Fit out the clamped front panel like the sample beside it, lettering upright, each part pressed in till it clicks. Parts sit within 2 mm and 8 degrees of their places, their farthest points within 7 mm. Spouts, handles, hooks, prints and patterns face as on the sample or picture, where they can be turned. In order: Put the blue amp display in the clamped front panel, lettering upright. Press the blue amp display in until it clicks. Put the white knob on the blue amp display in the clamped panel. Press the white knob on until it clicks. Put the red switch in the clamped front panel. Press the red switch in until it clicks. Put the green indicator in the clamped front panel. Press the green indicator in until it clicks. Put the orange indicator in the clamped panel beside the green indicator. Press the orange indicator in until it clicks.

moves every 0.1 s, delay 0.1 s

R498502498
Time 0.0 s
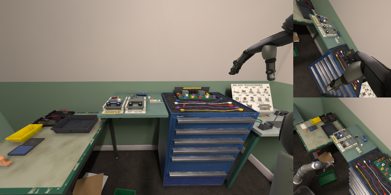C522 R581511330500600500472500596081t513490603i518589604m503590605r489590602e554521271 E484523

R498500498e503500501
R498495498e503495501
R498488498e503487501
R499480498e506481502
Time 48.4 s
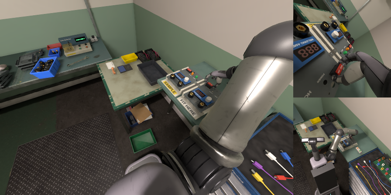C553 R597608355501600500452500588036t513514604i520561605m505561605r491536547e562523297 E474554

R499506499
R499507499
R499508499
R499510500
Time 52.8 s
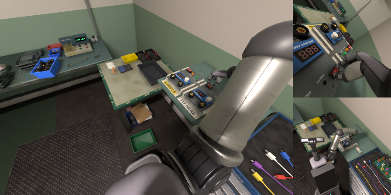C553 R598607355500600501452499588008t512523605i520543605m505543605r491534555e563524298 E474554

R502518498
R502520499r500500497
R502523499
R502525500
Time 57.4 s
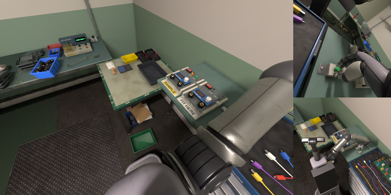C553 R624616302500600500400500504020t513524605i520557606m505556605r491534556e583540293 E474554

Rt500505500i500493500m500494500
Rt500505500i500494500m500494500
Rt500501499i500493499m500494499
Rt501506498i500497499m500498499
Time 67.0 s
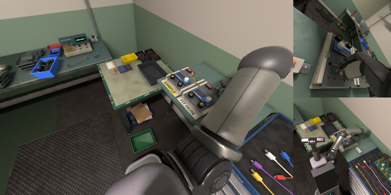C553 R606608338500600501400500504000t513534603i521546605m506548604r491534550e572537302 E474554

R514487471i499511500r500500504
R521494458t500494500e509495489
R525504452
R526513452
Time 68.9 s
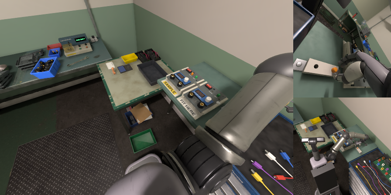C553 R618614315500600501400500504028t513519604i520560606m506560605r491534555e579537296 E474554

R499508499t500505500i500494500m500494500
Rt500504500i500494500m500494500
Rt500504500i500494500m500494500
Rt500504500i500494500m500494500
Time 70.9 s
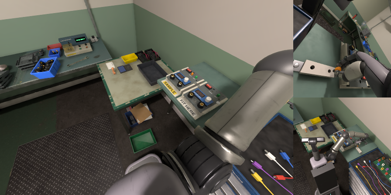C553 R617608316500600500400500502008t513528604i520548606m505548605r492534548e577535296 E474554

R474479544500490500500
R471487549500488500500r500501499
R469494551500487501500
R471501547500488501500
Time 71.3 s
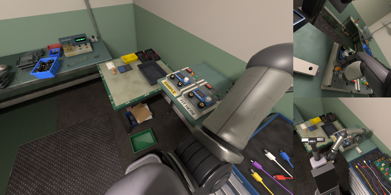C553 R610600329500600500400500491008t513528604i520548606m505548605r491535547e573534299 E474554

R475507540500490501500e500519513
R482510529501493500500e504516508
R488509518e506511503
R494507509e505507501
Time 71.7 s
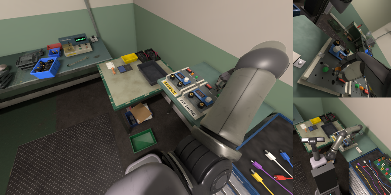C553 R602602343500600499402499479008t513528604i520548606m505548605r491536546e572539304 E474554

Re504504500
R498502501
hold
hold
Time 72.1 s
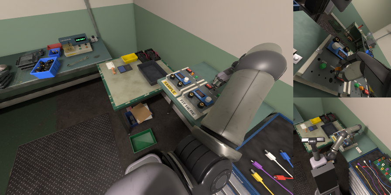C553 R601604345500600500402500478008t513528604i520548606m505548605r491536546e573540304 E474554

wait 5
R499501499
R499502499
R499504499
R499506499
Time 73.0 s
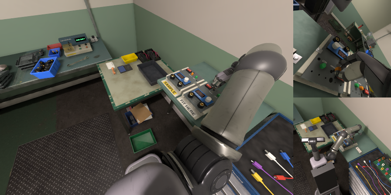C553 R601604345500600500402500478008t513528604i520548606m505548605r491536546e573540304 E474554

R499507499
R499507499
R499507499
R499506499
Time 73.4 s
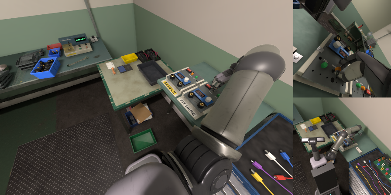C553 R601606345500600500402500478008t513528604i520548606m505548605r491536546e573541304 E474554

R499506499
R499506499
R498507499
R498507499
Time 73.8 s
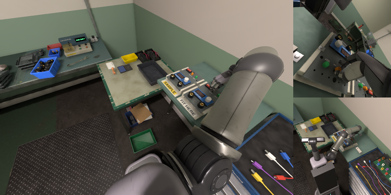C553 R601609345500600500402500478008t513528604i520548606m505548605r491536546e573542305 E474554

R499506500
R499506499
R499504499
R499504499
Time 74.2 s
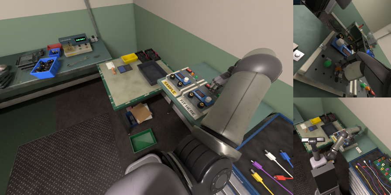C553 R601611345500600500402500478008t513527604i520547605m505548605r491536546e574543305 E474554

R499499500
hold
hold
hold
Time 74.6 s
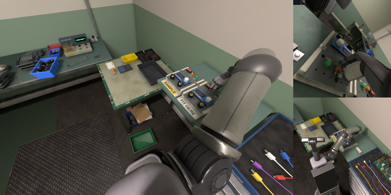C553 R601611345500600500402500478008t512527604i520547605m505548605r491536546e574543305 E474554

R499500499
hold
Rt501513497i499494498m500495498
R499499499t500506499i499497499m500498499
Rt500499500i500501500m500501500
R499498499t500498500i500502500m500502500
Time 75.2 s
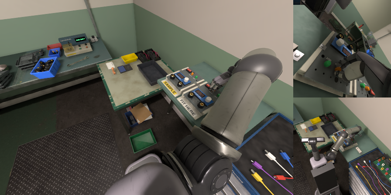C553 R601611345500600500402500478009t512526604i520547605m505548605r491536546e574543305 E474554

R499496499t500497500i500503500m500503500
R499494499t500497500i500504500m500504500
R499493500
R499492500t501500500i500505500m500504500r500499504
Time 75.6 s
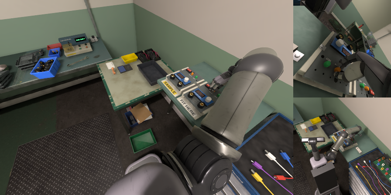C553 R601610345500600500402500478016t512523604i520551605m505552605r491536546e574542305 E474554

R499492500r500498506
R499493499t500501500r500498507
R499494499t500502500i500498500m500498500r500499506
Rt500505500i500495500m500495500
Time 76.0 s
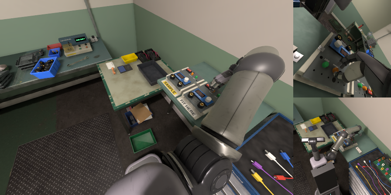C553 R601608345500600500402500478019t513523604i520555605m505555605r492534553e573542304 E474554

R500498500t500505500i500495500m500495500
R500501500t500505500i500494500m500495500
R500504499t500504500i500494500m500495500
R499505499t500504500i500494500m500495500
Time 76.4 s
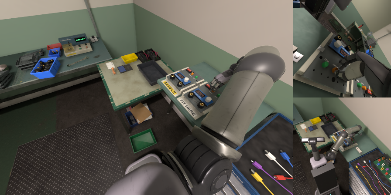C553 R601607345500600500402500478008t513529604i520549606m505549605r492534556e574542304 E474554

R499506499t500504500i500494500m500494500
R499507499t500501500i500497500m500499500
R500508499t500505498i499498498m500497498r500500499
R500510499499500500500t501509497i498497498m500496497r500500497
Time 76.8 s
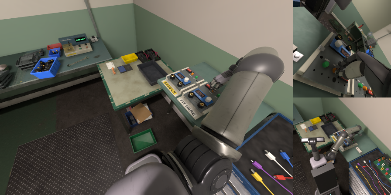C553 R601609346500600500403500478003t513530605i520544606m505546606r492534556e574542305 E474554

R500512500t501510496i499496498m500495497
R500513500t501511496
R501515499i499495498m499494497r500500498
R501517499
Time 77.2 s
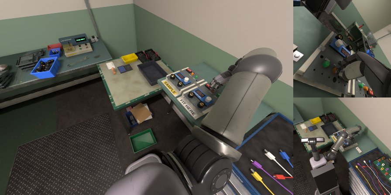C553 R601609346500600500403500477001t512531604i520543605m506547605r492534553e575543306 E474554

R501519499
R501521500r500500498
R500502503500500500500
R500501502499500500500
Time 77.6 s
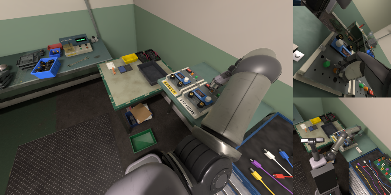C553 R602609347501600501403501477001t511532603i520543605m505547606r492534550e575544306 E474554

R500502502r500501498
hold
hold
hold
R499500499499500501500r500501499
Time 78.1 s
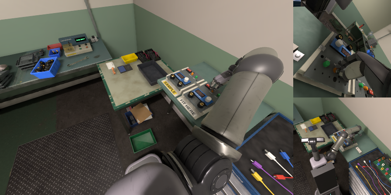C553 R601609346501600500403501477000t512533603i520544605m505548606r492535548e574543305 E474554

R499496499t501501500i500502500m501500499r500501500
R499488499t500480504i503520503m501520502r500499503
R499477499t501464502i501540501m501535501r500498506
R498465498t501460499i500537499m500537499r500498506
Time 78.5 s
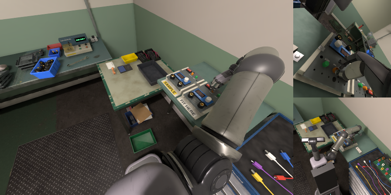C553 R601607345500600499403500477021t512524606i522556608m506558607r492534550e574542304 E474554

R496457497i498525496m499524497r500500505
R491455495i498510497
R485456492m500504499e485472491
R479459489e480468489
